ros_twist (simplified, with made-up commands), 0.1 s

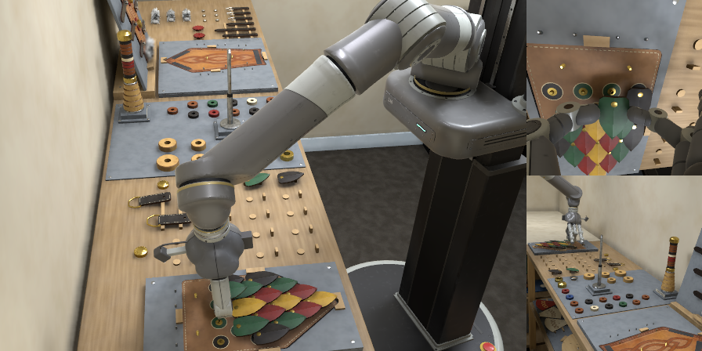R 657 230 52, -11 -11 -99, -22 -97 13, 34, tips 0 -30 158, 30 116 164, 0 27 160, -30 115 164. Base. Camera 864 953 861, -30 -75 -59, -93 36 2

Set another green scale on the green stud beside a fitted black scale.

twist: {linear: {x: 0.000, y: 0.000, z: 0.000}, angular: {x: 0.00, y: 0.00, z: 0.00}}
gripper: {position: 0.030}
thumb: {thumb_x: 0.000, thumb_y: 0.000, thumb_z: 0.000}
index: {index_x: 0.000, index_y: 0.000, index_z: 0.000}
middle: {middle_x: 0.000, middle_y: 0.000, middle_z: 0.000}
ring: {ring_x: 0.000, ring_y: 0.000, ring_z: 0.000}
cmd_vel: {linear: {x: 0.000, y: 0.000}, angular: {z: 0.00}}
